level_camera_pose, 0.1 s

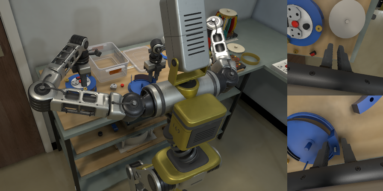R 114 828 1073, 1 100 0, 87 -1 50, 29. L -225 722 876, 0 100 0, 46 0 -89, 12. Base. Camera 1705, 5 66 75, 100 -7 0
R528707518501600500587499550029 L444681469500600500546500411012 B500500500

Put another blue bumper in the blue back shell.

R529699519501600500587499549029
